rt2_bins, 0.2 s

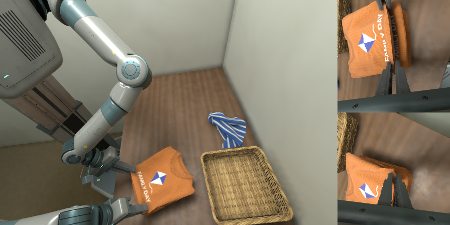R 554 -198 93, 31 36 -88, -57 -67 -47, 8. L 433 -96 94, 47 20 -86, -58 -67 -47, 8. Base. Camera 746 -175 764, -35 51 -79, 90 42 -12

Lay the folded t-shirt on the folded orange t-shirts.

0 126 125 126 128 128 128 242 126 126 126 128 128 128 242 128 128 128
